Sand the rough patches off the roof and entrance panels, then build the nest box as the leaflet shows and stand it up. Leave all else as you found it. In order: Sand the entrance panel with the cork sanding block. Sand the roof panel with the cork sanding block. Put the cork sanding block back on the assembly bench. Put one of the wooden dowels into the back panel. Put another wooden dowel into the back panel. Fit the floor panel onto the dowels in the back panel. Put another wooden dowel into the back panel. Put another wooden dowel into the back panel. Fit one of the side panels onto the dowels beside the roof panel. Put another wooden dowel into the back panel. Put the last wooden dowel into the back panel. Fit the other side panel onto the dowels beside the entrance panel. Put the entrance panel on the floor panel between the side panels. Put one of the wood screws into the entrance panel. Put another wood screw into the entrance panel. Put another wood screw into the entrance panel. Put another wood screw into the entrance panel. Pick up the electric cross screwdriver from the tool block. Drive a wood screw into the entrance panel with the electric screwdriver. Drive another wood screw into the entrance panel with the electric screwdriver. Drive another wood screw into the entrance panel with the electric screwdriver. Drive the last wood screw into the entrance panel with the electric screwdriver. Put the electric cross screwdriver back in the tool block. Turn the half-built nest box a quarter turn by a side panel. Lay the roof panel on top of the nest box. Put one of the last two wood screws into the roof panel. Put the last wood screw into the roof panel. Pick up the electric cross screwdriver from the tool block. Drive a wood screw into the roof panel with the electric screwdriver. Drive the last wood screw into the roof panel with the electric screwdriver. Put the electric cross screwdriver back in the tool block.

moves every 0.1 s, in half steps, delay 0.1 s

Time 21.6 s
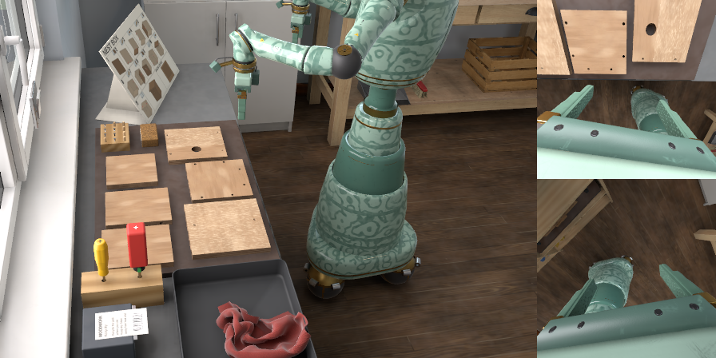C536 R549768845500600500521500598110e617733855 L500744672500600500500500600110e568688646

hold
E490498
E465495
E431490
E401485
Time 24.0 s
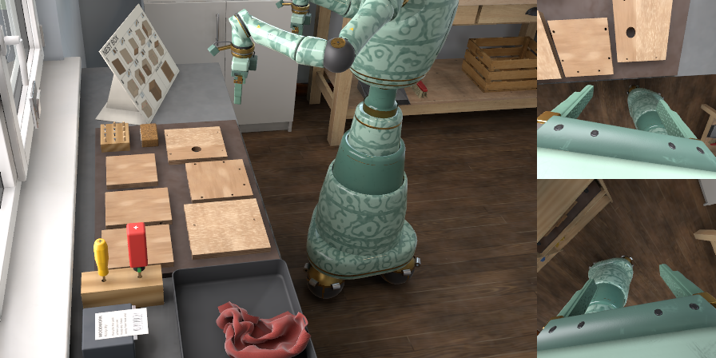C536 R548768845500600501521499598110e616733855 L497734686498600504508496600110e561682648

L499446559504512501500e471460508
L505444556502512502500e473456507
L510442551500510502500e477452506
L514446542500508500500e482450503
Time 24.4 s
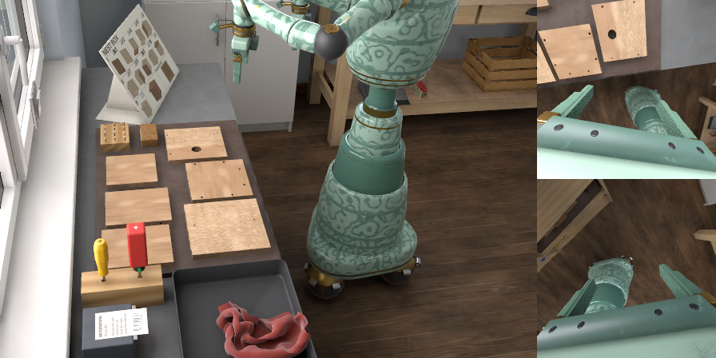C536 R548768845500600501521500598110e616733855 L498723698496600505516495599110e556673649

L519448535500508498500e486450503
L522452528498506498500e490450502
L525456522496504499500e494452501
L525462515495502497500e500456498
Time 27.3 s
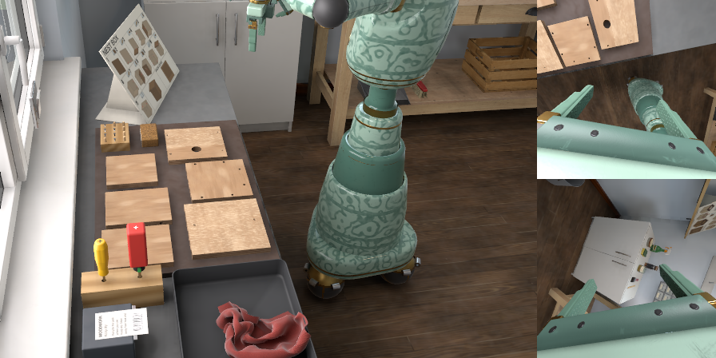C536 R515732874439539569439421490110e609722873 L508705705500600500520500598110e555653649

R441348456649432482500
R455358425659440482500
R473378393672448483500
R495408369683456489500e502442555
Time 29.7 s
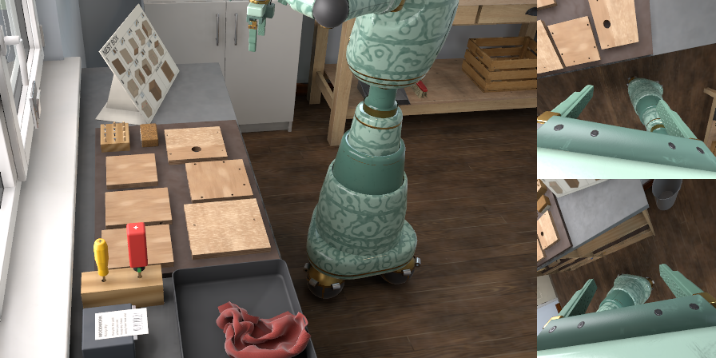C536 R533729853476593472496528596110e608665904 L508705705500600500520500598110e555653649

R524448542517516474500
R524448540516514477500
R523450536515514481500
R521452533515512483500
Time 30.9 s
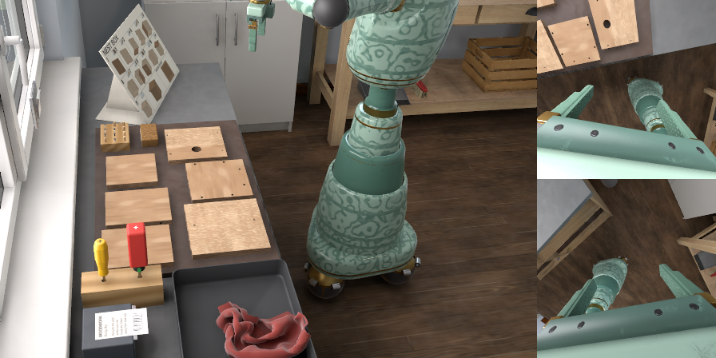C536 R543706872500600500520500598110e608653904 L508705705500600500520500598110e555653649

hold
hold
B501501501
B503506503
B506514507
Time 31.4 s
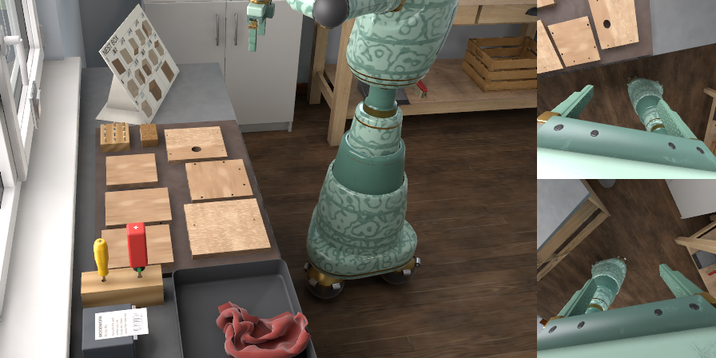C536 R543706871500600500520500598110e607653903 L508705705500600500520500598110e554653648

B510522512
B514530516
B517537520
B520544523
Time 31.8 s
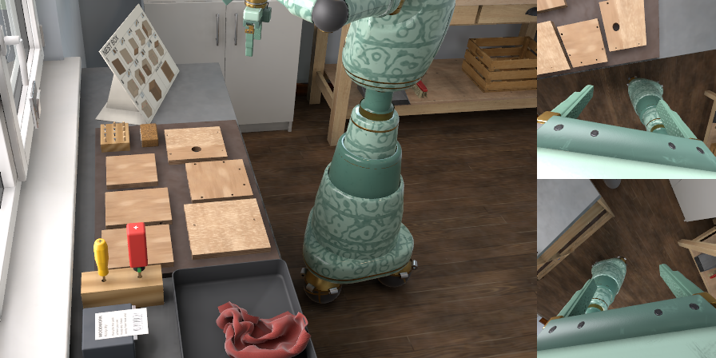C536 R532706859500600500516500599110e593653892 L504705692500600500516500599110e552653635

B522549527
B524554529
B526558531
R500498498 B528562533
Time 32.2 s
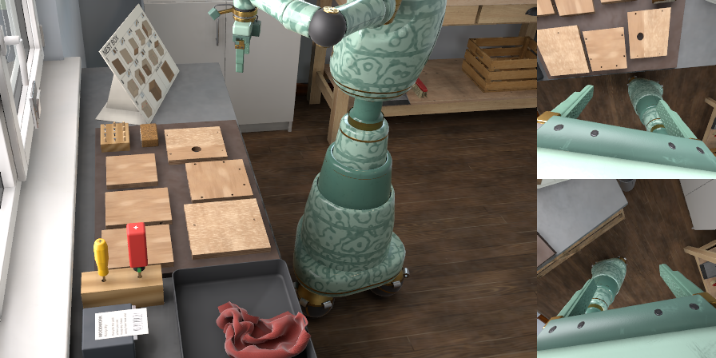C536 R512706832500600500508500600110e569653869 L497705663500600500508500600110e549653609

B528564535
B529566535
B529566535
B529565534
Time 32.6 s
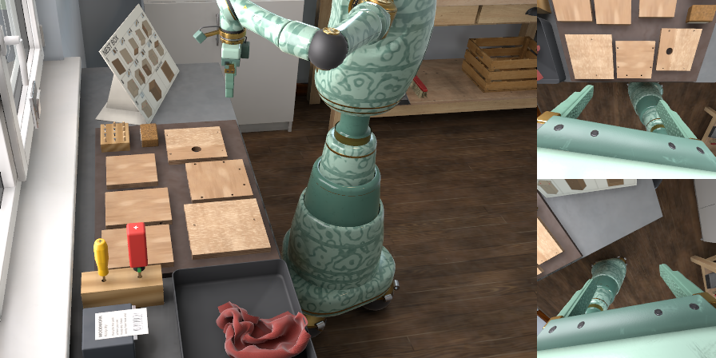C536 R489706796500600500498500600110e542653838 L491705626500600500498500600110e549653578

B527561533
B526559532
B524554529
B523551527
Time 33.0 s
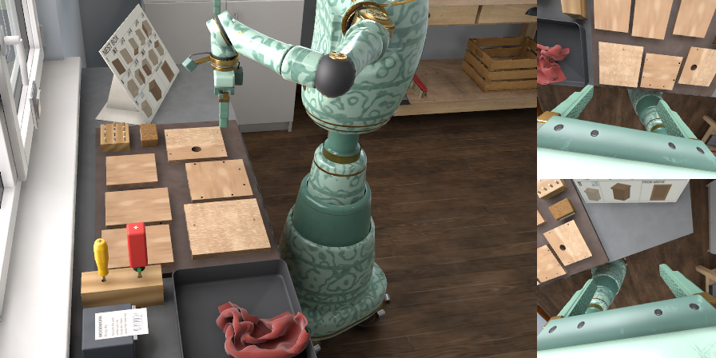C536 R471705760500600500489500599110e521653808 L490705591500600500488500599110e551653550

B520544524
B517537520
B514530516
B510523512
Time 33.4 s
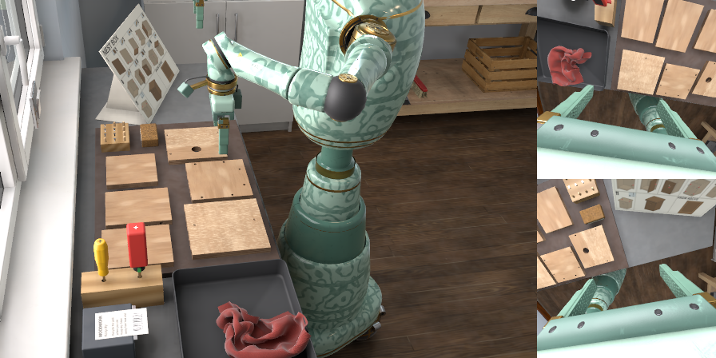C536 R460705734500600500482499598110e508653787 L490706567500600500482500598110e554653531

B507515508
hold
hold
hold
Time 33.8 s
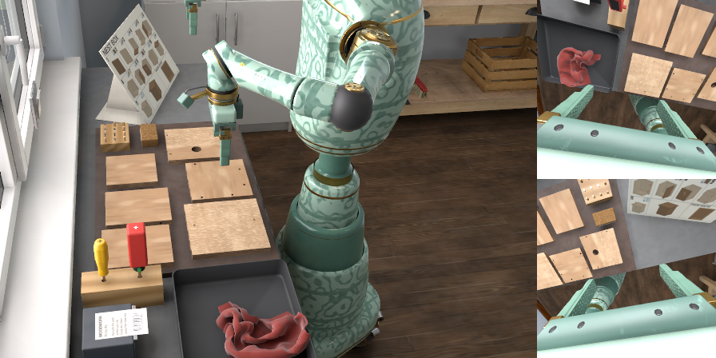C536 R458705726500600501480499598110e505653782 L491706559500600500480500598110e555653527

hold
hold
hold
hold
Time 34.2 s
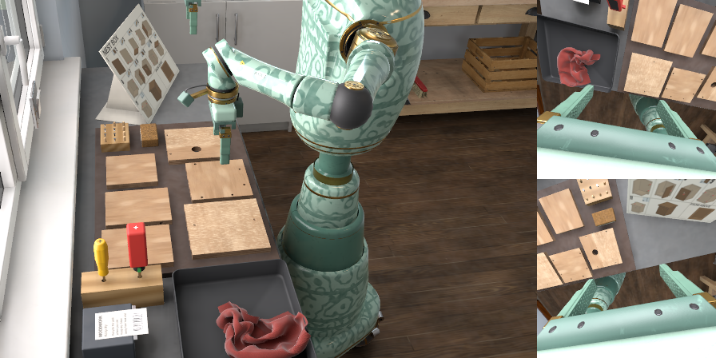C536 R458705727500600500480500598110e505653782 L491705560500600500480500598110e555653527

hold
hold
hold
hold
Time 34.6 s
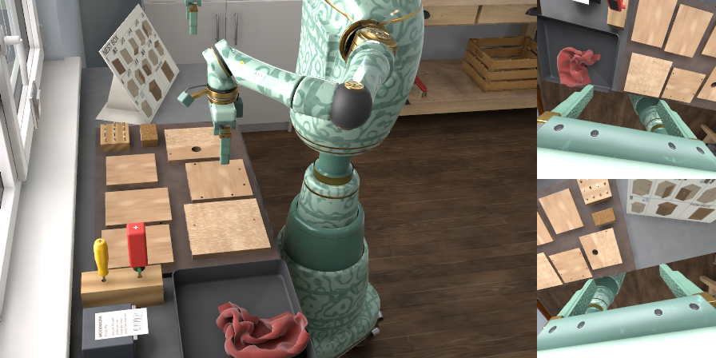C536 R458705727500600500480500598110e505653782 L491705560500600500480500598110e555653527

R500502500 L500502500
R500510500e498512500 L500508500e498512500
R500520500e498528502 L500520500e498528498
R502532500e498542502 L502534500e498542498
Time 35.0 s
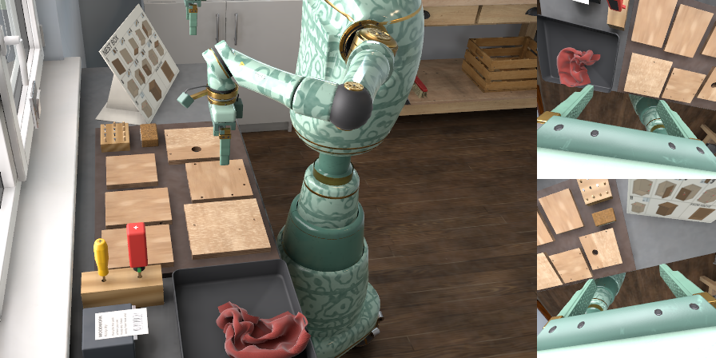C536 R458706727500600500480500598110e505653782 L491706560500600500480500598110e555654527

R500542500e498550502 L500542500e497550497
R500552500e496556501 L500550500e497556497
R500558500e496558501 L500558500e497558497
R500552500e496554501 L500554500e497554497
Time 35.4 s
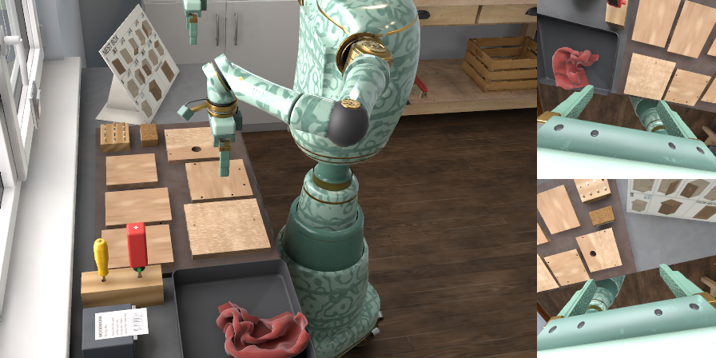C536 R458717727500600500480500598110e504667783 L491716560500600500480500598110e555667526

R502542500500500498500e496544501 L500542500e497544497
R502536500e496540501 L502536500e497538497
R502540500e495544503 L502538500e497544497
R500546500e497552503 L500546500500500498500e495550495
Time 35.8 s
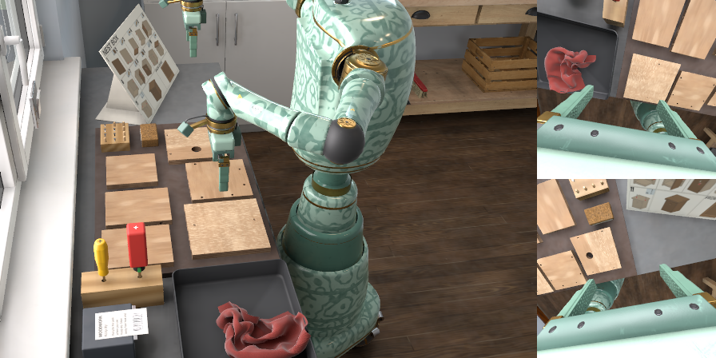C536 R458726727500600500480500598110e503676783 L491726560500600500480500598110e554676525

R498546500e495552503 L500548500e495552497
R500542500e495546503 L500542500e497548495
R502544500e497548503 L502542500e499548496
R502538500e497544503 L502538500e499542496
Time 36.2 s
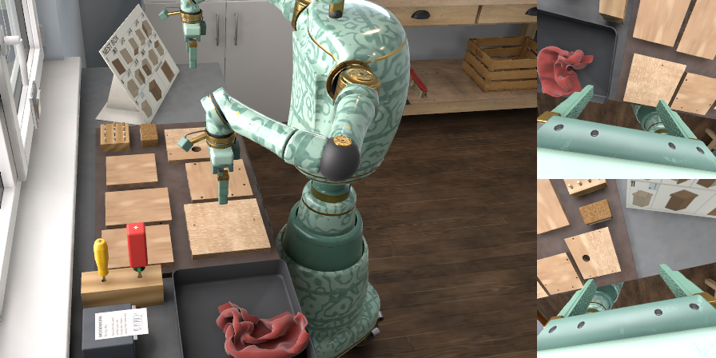C536 R457736727500600500480500598110e502687783 L491736560501600500480500598110e553687524

R500534500e497540503 L500534500e499540496
R500530500e495536503 L500532500e497538495
R502540500e495544503 L500540500e497544495
R502544500e495550503 L500542500e497550495
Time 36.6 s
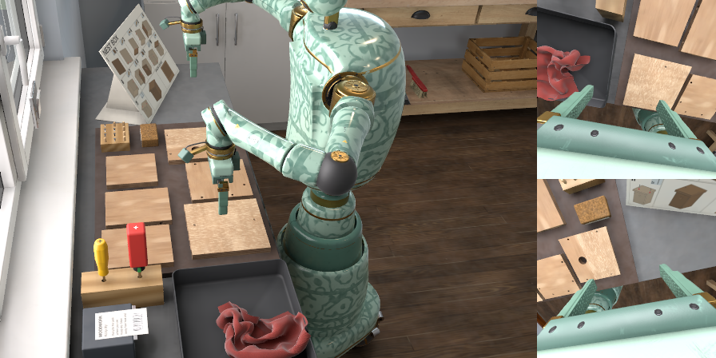C536 R457743727500600500480500598110e501695784 L491743560501600500480500598110e553695524

R500542500e495548503 L502540500e499548496
R500534500e497542503 L502534500e499540496
R502528500e497538503 L502530500e499536496
R504524501e497536503 L502524500500500502500e499536496
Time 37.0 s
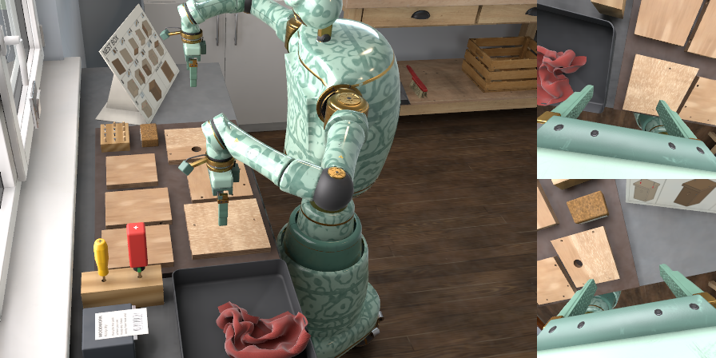C536 R457752727500600500481500598110e501704785 L491751560501600500480500598110e552704523

R502514500e497530503 L502514500e499530496
R502504500500500502500 Le496516499
hold
R502500500500500500500
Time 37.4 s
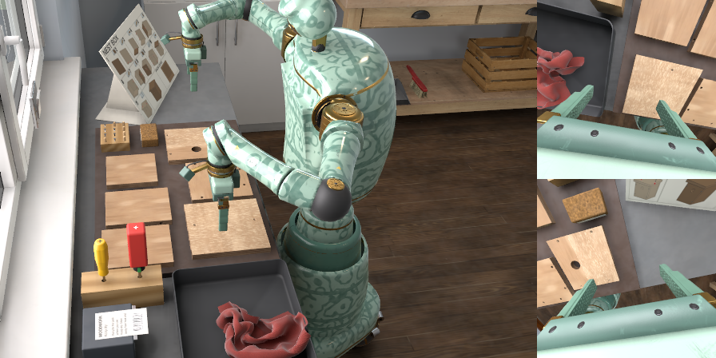C536 R458754727499600500480500598110e501708785 L491754560500600500480500598110e552708522

hold
hold
B499498500
B495491500
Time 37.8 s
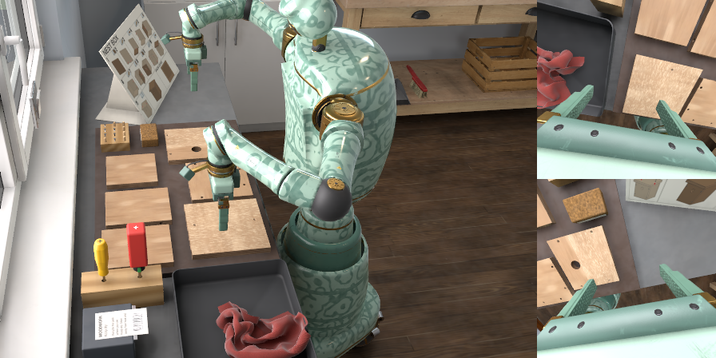C536 R458754727500600500480500598110e500708785 L491754560500600500480500598110e552708523

B490481500
B485472500
B483468500
B484470500
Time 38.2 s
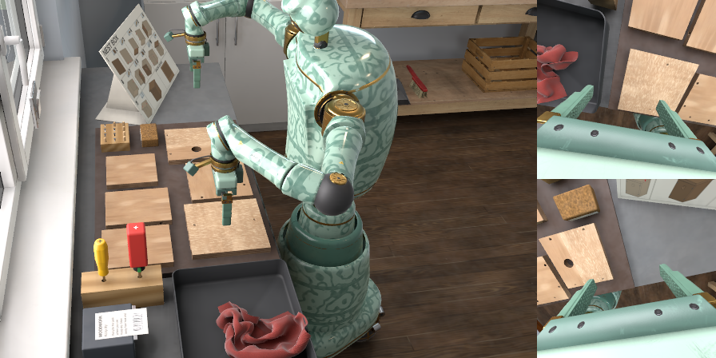C536 R461754736500600500480500598110e504708796 L494754570500600500480500598110e556708534

B488478500
B493488500
hold
hold
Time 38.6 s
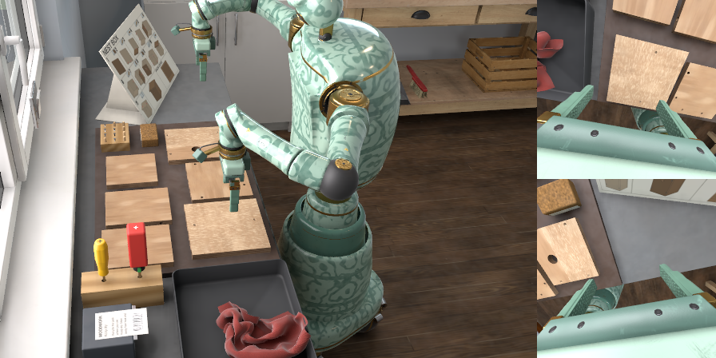C536 R463754745500600500480500598110e506708803 L497754578500600500480500598110e558708540

hold
hold
hold
hold
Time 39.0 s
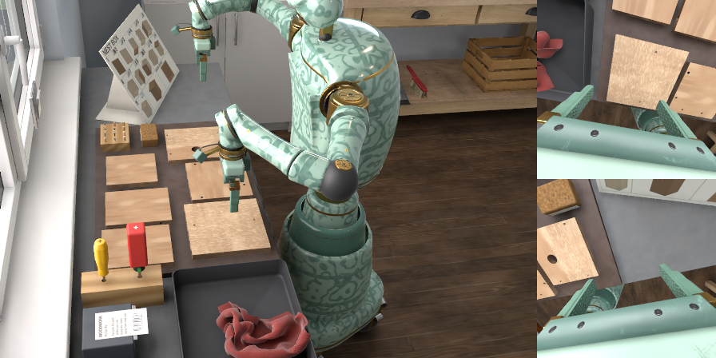C536 R463754745500600500480500598110e506708803 L497754578500600500480500598110e558708540

R482512478500478500460
R464526458500456500460
R454532447500446500470
R454532447502446502500
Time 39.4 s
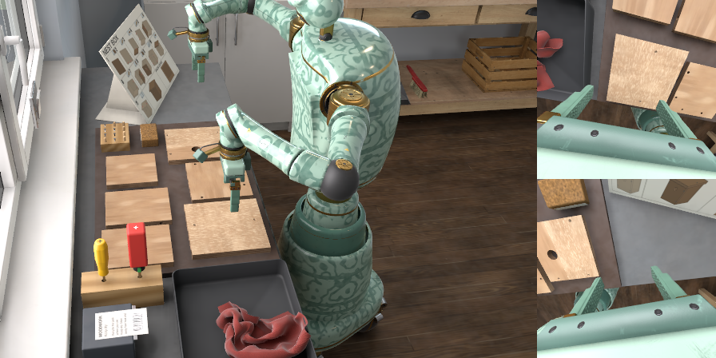C536 R459758739500600500461500592069e498711798 L497754578500600500480500598110e558708540

R456532448502444502500
R456532448500444502500
R454532447500444502500
R454532447500446502500
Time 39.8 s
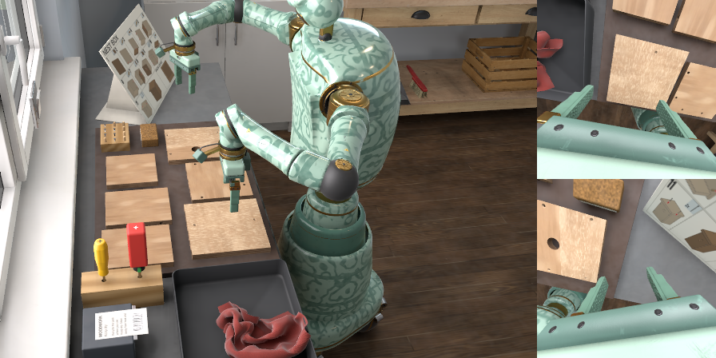C536 R450764730501600500432500573068e490714790 L497754578500600500480500598110e558708540

R454532447500446502500
R456530448500446502500
R456530448500444502500
R454532447499444504500
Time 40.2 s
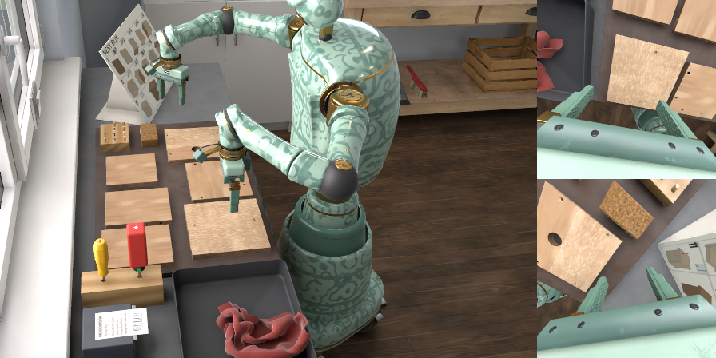C536 R440771719501600500409501541068e482721778 L496754578500600500480500598110e558708540

R454532447499446504500
R456534448500446502500
R458540450502448502500
R462544457501454504500
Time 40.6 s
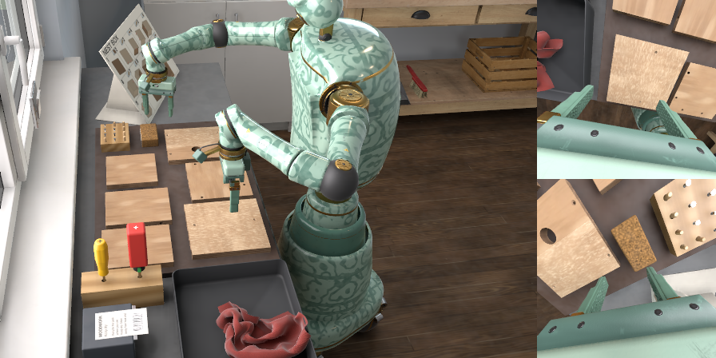C536 R430779707501600500400501498068e475729761 L496754578500600500480500598110e558708540

R477530475499470504500
hold
R498500500
R500498500
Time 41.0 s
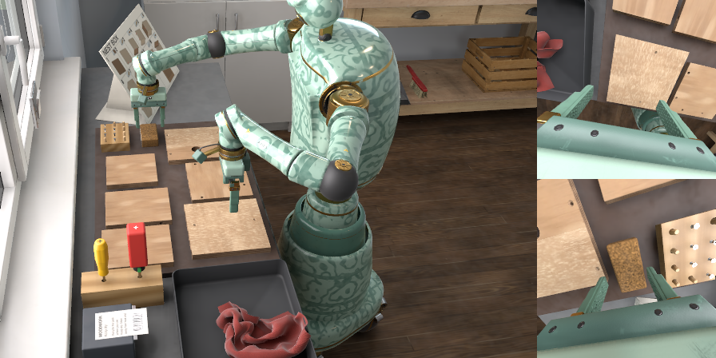C536 R426784702500600500402500480068e474731756 L496754578500600500480500598110e558708540

R500502498
R497516493500498500500
R494530489
R495538493
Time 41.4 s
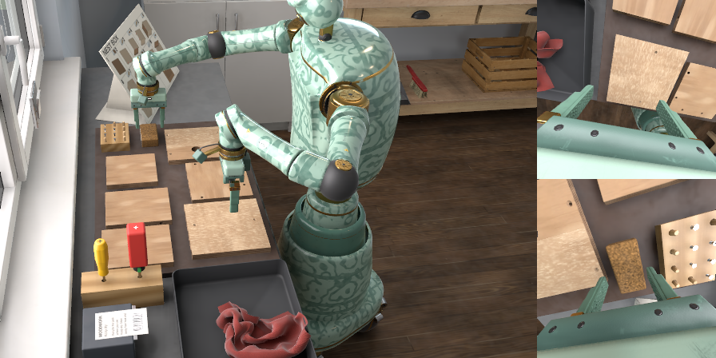C536 R425786701500600500402500479068e474733754 L497754578500600500480500598110e558708540

R498536498500498502500
R502522500
R502508500
hold
